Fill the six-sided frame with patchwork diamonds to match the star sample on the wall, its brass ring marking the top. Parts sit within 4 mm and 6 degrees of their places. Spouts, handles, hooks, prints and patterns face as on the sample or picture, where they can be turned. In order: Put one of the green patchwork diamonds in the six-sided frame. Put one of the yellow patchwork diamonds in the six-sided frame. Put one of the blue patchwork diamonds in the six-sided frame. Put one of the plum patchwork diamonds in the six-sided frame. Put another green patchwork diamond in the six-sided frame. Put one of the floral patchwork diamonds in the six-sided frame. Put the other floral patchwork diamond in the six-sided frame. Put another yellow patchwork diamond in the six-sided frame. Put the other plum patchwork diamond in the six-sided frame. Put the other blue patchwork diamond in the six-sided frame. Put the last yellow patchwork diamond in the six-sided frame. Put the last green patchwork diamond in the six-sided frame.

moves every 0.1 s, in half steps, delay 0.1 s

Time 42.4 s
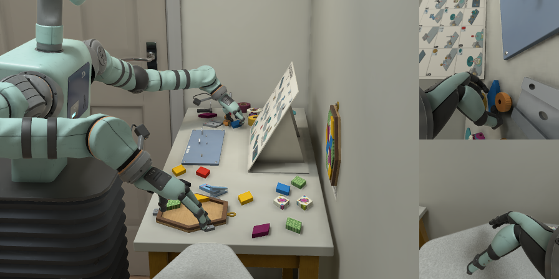C520 R487627500525591534581500442080t513490603i518589604m503590605e383583487 L518676779531591529432500573020t514484591i514441591m505463559e432625745

L501456498i500503500
L501454496t500498500i500503500m500500497
L500468492500502500500t501497501i500503501m500500505
L499484494t501496501i500504501
Lt501496501i501504501m500500505
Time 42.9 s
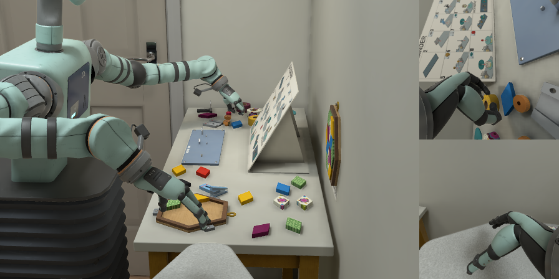C520 R487627500525591534581500442080t513490603i518589604m503590605e383583487 L518667778531591529432500573011t514479590i515446591m505463559e429621747

Lt500496500i500505500
Lt500496500i500505500
Li500505500
Lt500497500i501505500
Lt500497499i501505499
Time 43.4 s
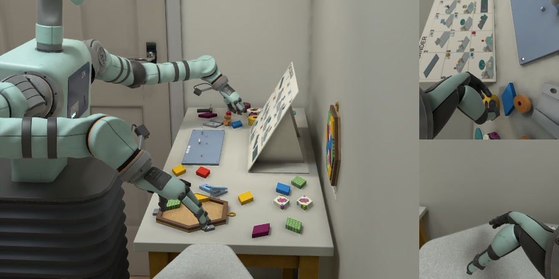C520 R487627500525591534581500442080t513490603i518589604m503590605e383583487 L518667778531591529432500573002t515473591i515453592m505463562e429621747

Lt500496499
Lt500501500i499493500
L498500500t500508501i498486500
L496506501500502500500t499513501i498484500
L496512501500504500500t499516500i498483500
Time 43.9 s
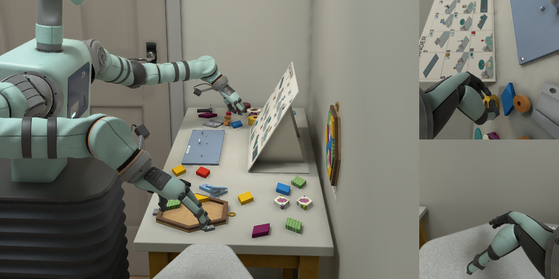C520 R487627500525591534581500442080t513490603i518589604m503590605e383583487 L518667778531591529432500574008t515475591i515447592m505463562e429621747

L497518503500504500500t498511500
L497520503500506500500
L496518501
L496512501502504500500
L498506500
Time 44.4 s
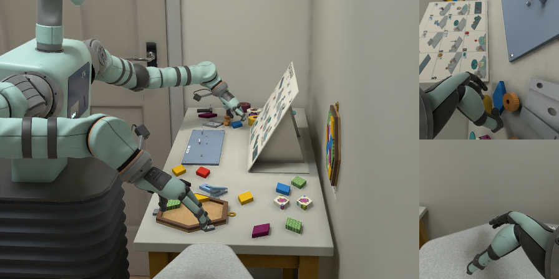C520 R487627500525591534581500442080t513490603i518589604m503590605e383583487 L518673779532591527436500576028t513488591i513433592m505463562e432623745

hold
L498498499
hold
hold
L498504500
L498510500
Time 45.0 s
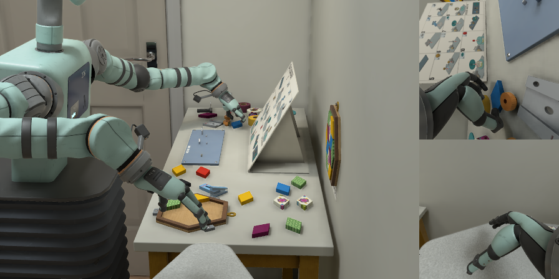C520 R487627500525591534581500442080t513490603i518589604m503590605e383583487 L518674779533590527436500577028t512488591i513433592m505463562e433623745

L498508500
L498506500
L498502499
L498500499
hold
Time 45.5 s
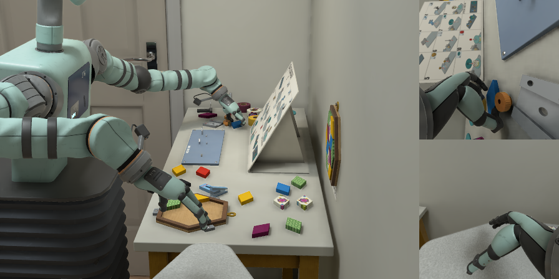C520 R487627500525591534581500442080t513490603i518589604m503590605e383583487 L518677779533590527436500577028t512488591i513433592m505463562e434624744

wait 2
Lt501494499i500505500
hold
Li500505500
Li501505500
Lt500503500i500501499
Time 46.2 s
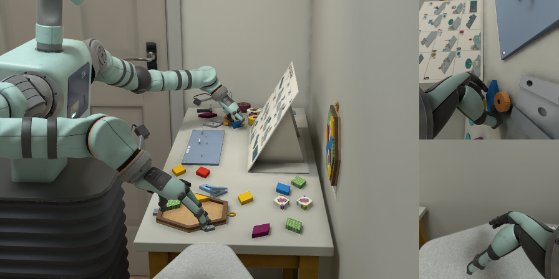C520 R487627500525591534581500442080t513490603i518589604m503590605e383583487 L518677779533590527436500577021t513483590i513437592m505463562e434624744

Lt500501500i500503499m500500498
L498492500t500499500i500502499m500500497
L500482500t500497499i500503499
L500470498t500497499i500504499m500500497
L500458498i500503500
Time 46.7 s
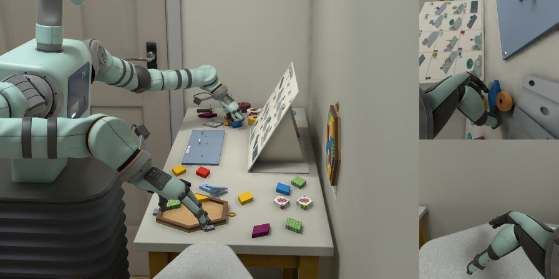C520 R487627500525591534581500442080t513490603i518589604m503590605e383583487 L518675779533590527436500577019t513483590i514441591m505463560e434624744

L501456494498502500500t501499501i500501501m500500504
L500466492t501496501i500504501
L499486494500502500500t501496501
L500496498t501495500i501505500m500500501
Li501505500
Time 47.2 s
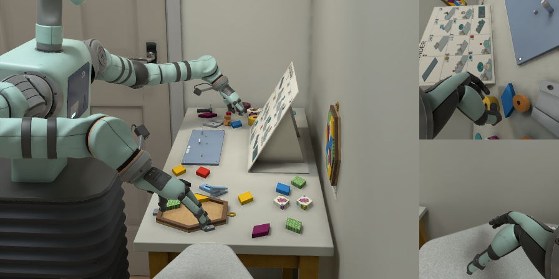C520 R487627500525591534581500442080t513490603i518589604m503590605e383583487 L518667778533591527437500578012t514479591i515445591m505463562e431621746

Lt500497500i500505500
Lt500497500i500505500
Lt500497500i501505500
Lt500497500i501505500
Lt500497500i501505500
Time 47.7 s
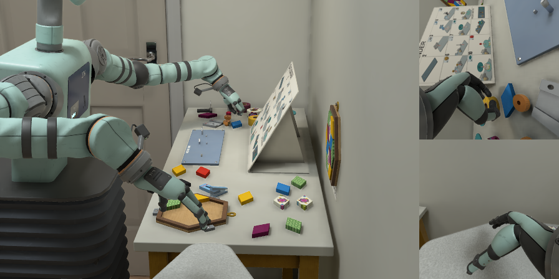C520 R487627500525591534581500442080t513490603i518589604m503590605e383583487 L519667778533591527437500578003t515474591i515453592m505464562e432621746

Lt500496500
Lt500496500
L498498500t500503500i499491500
L498502500t499510501i498485500
L496506501498500500500t499514501i498484500
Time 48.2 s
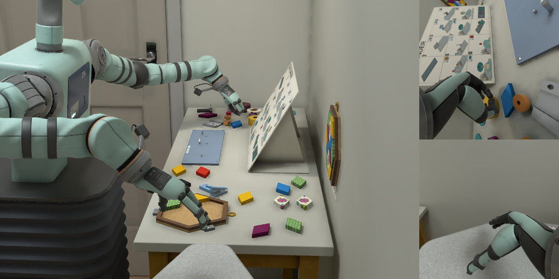C520 R487627500525591534581500442080t513490603i518589604m503590605e383583487 L519668778533591527437500578000t515470591i516455592m505463562e432621746

L495512503t498515500i497483500
L495518503498500499500
L495518505498502499500
L497514505498502499500
L498510500
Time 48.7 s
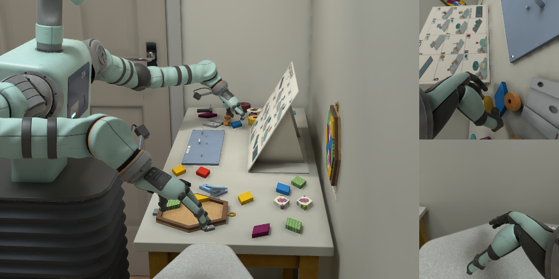C520 R487627500525591534581500442080t513490603i518589604m503590605e383583487 L518672779533591524438502578027t513488591i513433592m505463562e434622745

L496506499
L496500501
hold
hold
L498504499
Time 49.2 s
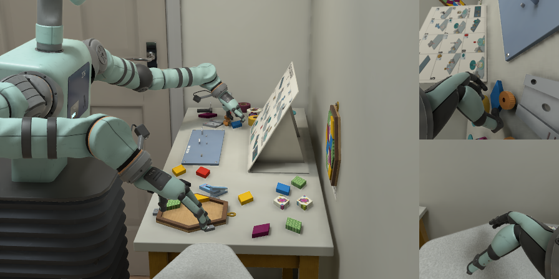C520 R487627500525591534581500442080t513490603i518589604m503590605e383583487 L518674779534591524438502579028t513488591i513432592m505463562e435623744

L498510499498500500500
L500510500
L500506500
L498504499
hold
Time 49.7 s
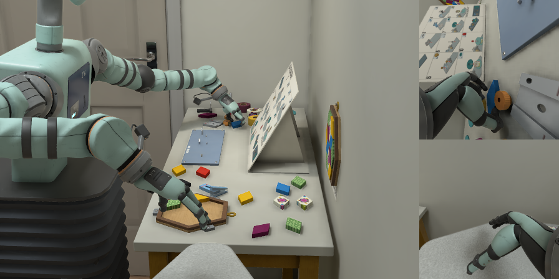C520 R487627500525591534581500442080t513490603i518589604m503590605e383583487 L518677779533591523438503579028t513488591i513432592m505463562e437624743

hold
hold
Lt501494500i501505500
hold
Li501505500
Li500505500
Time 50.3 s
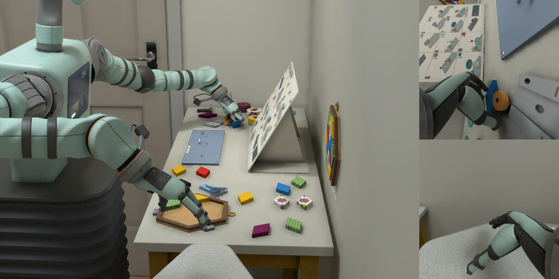C520 R487627500525591534581500442080t513490603i518589604m503590605e383583487 L518677779533591523438503578022t513485591i514436592m505463562e437624743

Lt500502499i500502499
L498498500t500499499i501504498m500500498
Lm500500497
Lt500495499i500504499
Lt500495499i500505499m500500497
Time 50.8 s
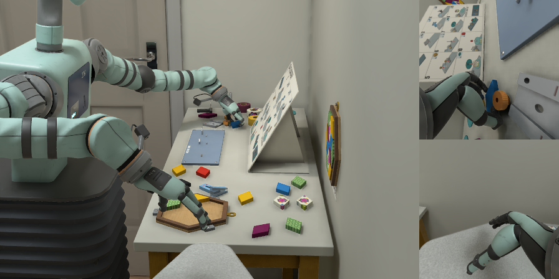C520 R487627500525591534581500442080t513490603i518589604m503590605e383583487 L518677779533591523438503578021t513485591i514439591m505463560e437624743

hold
Lm500500497
L498494499
L498492499m500500497
L498488500
L500482500
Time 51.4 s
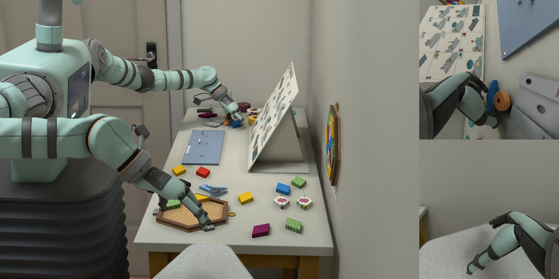C520 R487627500525591534581500442080t513490603i518589604m503590605e383583487 L518676779533591523438503578020t513484591i514439591m505463555e437624743

L500472498t501495499i501505499m500499498
L500460498i501504499
L499456496t500497500i500503500
L498470492500502500500t500499501i500503502m500501509
L499486494t500497501i500503502
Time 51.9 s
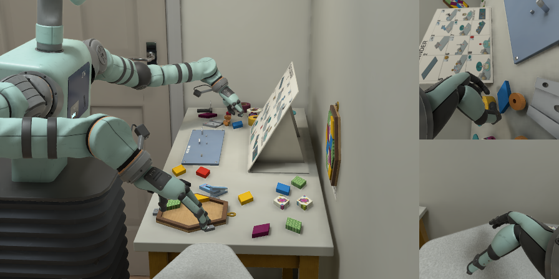C520 R487627500525591534581500442080t513490603i518589604m503590605e383583487 L518668778533591523438503579011t514478590i515446590m505462553e434621745

L500494498t500497501i500504501
Lt501496500i501505500
Lt501496500i501505500
Li501505500
Lt500497500i500505500
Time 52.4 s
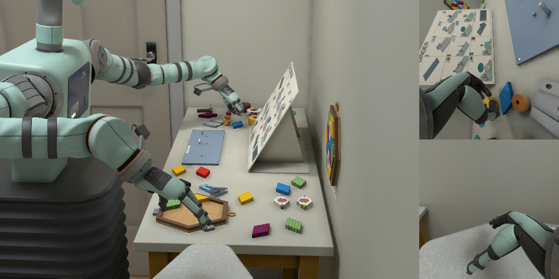C520 R487627500525591534581500442080t513490603i518589604m503590605e383583487 L518668778533591523439503579003t515473591i516452592m505464562e433621745

Li500505500
L498498499t500496500
Lt500499500i500497500
L498496499500496500500t500506500i499489500
L498492499499492502500t499512500i498484499
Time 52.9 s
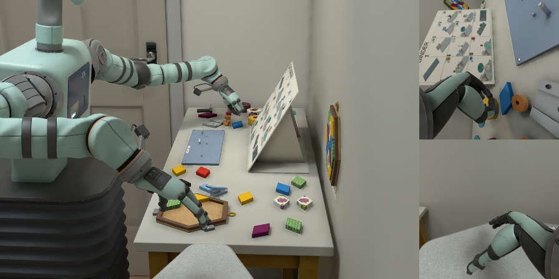C520 R487627500525591534581500442080t513490603i518589604m503590605e383583487 L518668778533591523438503579000t515470591i516455592m505464562e433621745

L498492500499484502500t499516500i498482499
L500494500497476503500t497513500i498486499
L500496498495472503500t498508500
L500494498495468503500
L500494500495464505500
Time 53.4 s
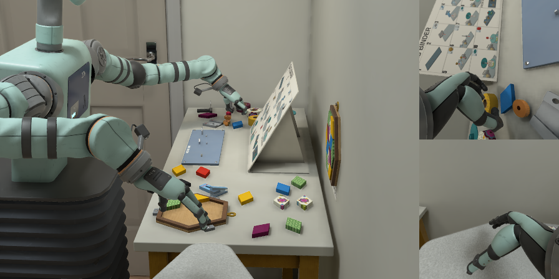C520 R487627500525591534581500442080t513490603i518589604m503590605e383583487 L518667778525593526423503564027t512488591i513433591m505463562e429621747

L500496500495464505500
L500496498495466503500
L500494498494466501500t501501499
L500494500494464501500
L498496500494464501500
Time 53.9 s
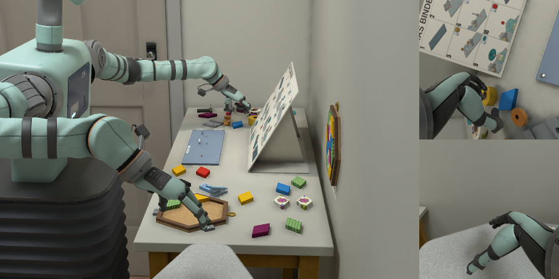C520 R487627500525591534581500442080t513490603i518589604m503590605e383583487 L518666778512595528406502534028t513489591i513433591m505463562e425618749

L498496500492466502500
L500494500492466502500
L500496500492464502500
L500496500492464500500
L500496500494464499500
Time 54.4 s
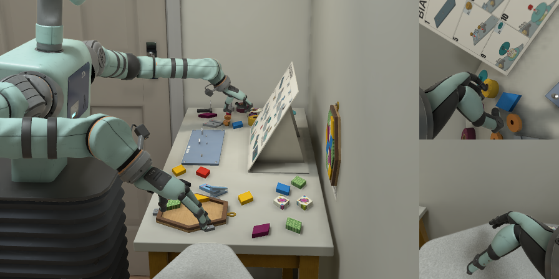C520 R487627500525591534581500442080t513490603i518589604m503590605e383583487 L518666778502597523400502500028t513489590i513433591m505463562e424615751

L498496500494464499500
L498496500493464498500
L500496500493464498500
L500496500493466498500
L498496500493466498500
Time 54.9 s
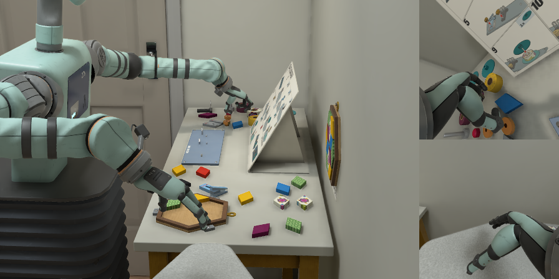C520 R487627500525591534581500442080t513490603i518589604m503590605e383583487 L518666778496599516406502466028t513489590i513433591m505463562e426614750

L498496500493464498500
L498496500493464498500
L498498500493464496500
L498498500495464495500
L498498500495466495500
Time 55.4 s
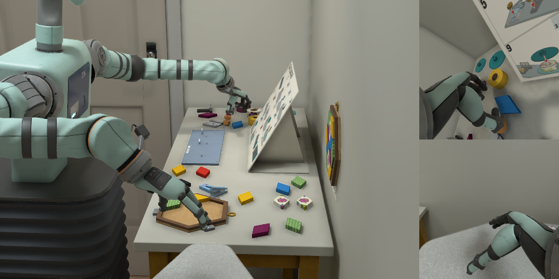C520 R487627500525591534581500442080t513490603i518589604m503590605e383583487 L518666778495600508423501436028t513489590i513433591m505463562e428616749

L498498500495466495500
L498498500495464495500
L498500500497464495500
L498500500497466495500
L498500499497466495500
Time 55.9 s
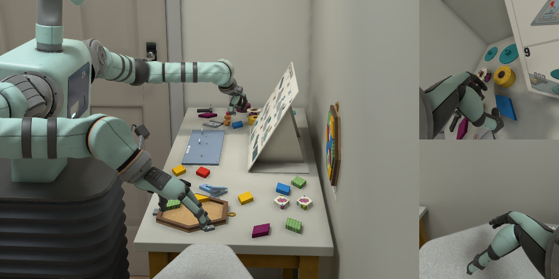C520 R487627500525591534581500442080t513490603i518589604m503590605e383583487 L518667778498600502449501414028t513489590i513433591m505463562e432619747

L496500501497464495500
L498500500496464493500
L498500499498466492500
L498500499499466494500
L498502500499464494500
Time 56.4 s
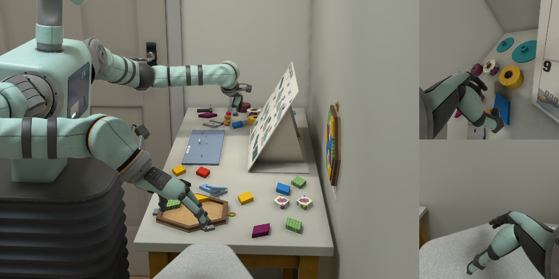C520 R487627500525591534581500442080t513490603i518589604m503590605e383583487 L518668778505600500481500402028t513489590i513433591m505463562e437622744

L498502500501464494500
L498502499501464494500
L496502499501466494500
L496502499502466493500
L498504499502464491500
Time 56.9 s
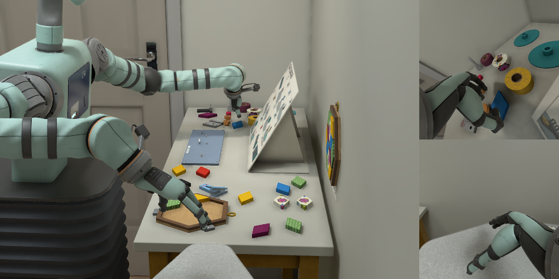C520 R487627500525591534581500442080t513490603i518589604m503590605e383583487 L518669778511599502515500401028t513489590i513433591m505463562e443625739

L498504499500464492500
L498506499501466494500
L498506499503470495500
L498506499503474495500
L498506499503480497500
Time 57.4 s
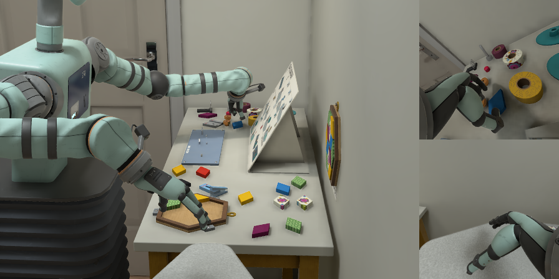C520 R487627500525591534581500442080t513490603i518589604m503590605e383583487 L518671778516598508546500411028t513489590i513433591m505463562e449627734

L498508500501488498500
L498506500500494498500
L498500499500498500500
hold
hold
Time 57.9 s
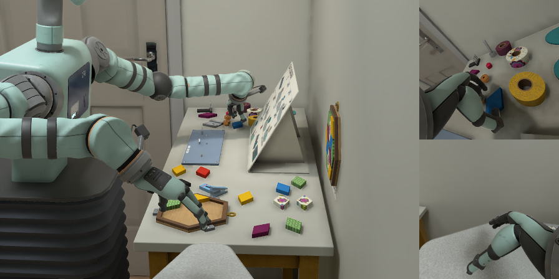C520 R487627500525591534581500442080t513490603i518589604m503590605e383583487 L518673778516598510553500415028t513489590i513433591m505463562e452627731

L500506500497500505500
L500514502494500510500
L500514500
L498510500
L498506500
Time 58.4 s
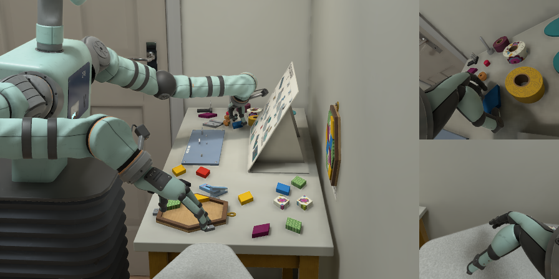C520 R487628500525591534581500442080t513490603i518589604m503590605e383583487 L519676778512599507553500415028t513489590i513433591m505463562e455626729

hold
L498498499
hold
L498498500
hold
Lt500498500i500502500
Lt500495500i500505500
hold
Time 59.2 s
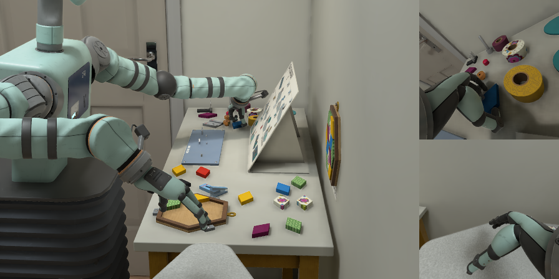C520 R487627500525591534581500442080t513490603i518589604m503590605e383583487 L519677778512599508553500415027t513488590i513434591m505463562e456626729

Lt500496500i500505500
Li501505500
Lt500502500i500500501
Lt500501500i500501500m500500499
Lt500498500i500503499m500500497
hold
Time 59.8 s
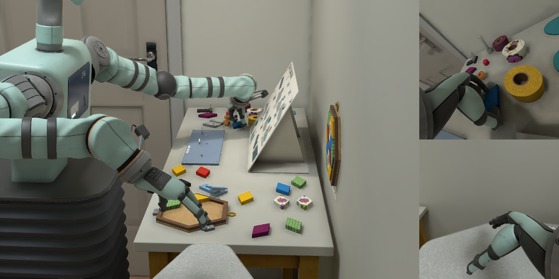C520 R487627500525591534581500442080t513490603i518589604m503590605e383583487 L518677778512599508553500415022t513485591i514439592m505463562e456626729

Lt501496499i501504499m500500497
Lt501496499i501505499m500500497
hold
Lt500496499m500500498
Lt500495499m500500498
L498490500
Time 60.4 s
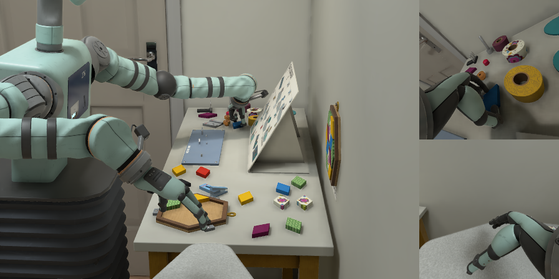C520 R487627500525591534581500442080t513490603i518589604m503590605e383583487 L518677778512599508553500415020t514484591i514439591m505463557e456626729

L498478500m500500498
L496462501e495490512
L498452499e493488514
L498458492500504500500i501506498m500499498e494494510
L500468484500506500500
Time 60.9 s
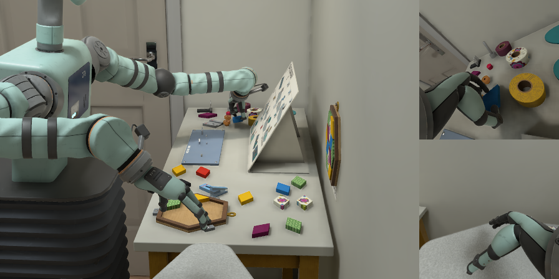C520 R487627500525591534581500442080t513490603i518589604m503590605e383583487 L519670778512599508553500415020t514484591i514439592m505463554e454624731

L501468463498512500500
L500466440498522500500
L498470422498530499500
L496478408498534499500
L495482402498536500500e477536491
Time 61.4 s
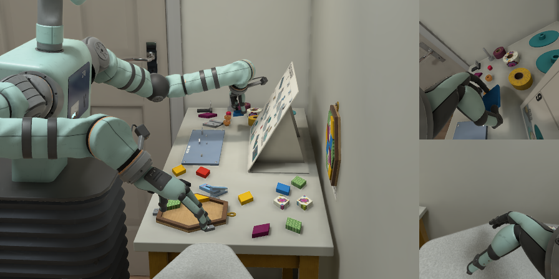C520 R487627500525591534581500442080t513490603i518589604m503590605e383583487 L519662765514599505538499408020t514484591i514439592m505462553e448630732

L495486402496536501500
L495490401496536501500
L493490403496536501500
L493492401496538501500e493526479
L491494401496538501500e495522481
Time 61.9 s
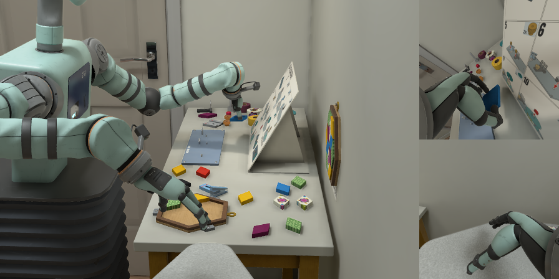C520 R487627500525591534581500442080t513490603i518589604m503590605e383583487 L519658738514599498504498400020t514484591i514439592m505462553e444640727

L489494402494536501500e496522476
L487494402494536501500
L484498401496538501500
L482500401496538501500
L481498404496536501500e505516476
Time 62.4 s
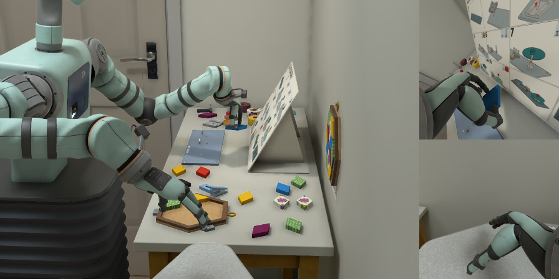C520 R487628499525591534581500442080t513490603i518589604m503590605e383583487 L516657710512599491469495405020t514484591i514439592m505462553e443646721

L479500404497536503500
L477502403497538503500
L477500403496538501500
L473502406496536501500
L471504404497536503500
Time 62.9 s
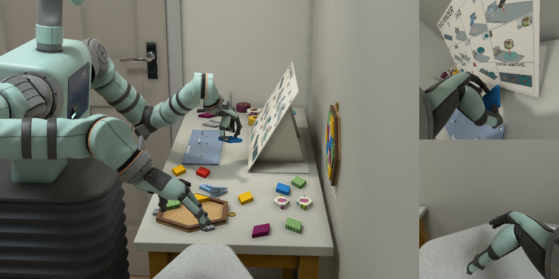C520 R487628499525591534581500442080t513490603i518589604m503590605e383583487 L510658683506599486438493422020t514484591i514439592m505462553e444651713

L469504405497538503500e512506472
L467504405497538503500e512502474
L465506406497536503500e513504470
L463506406497536503500
L461506407497538503500
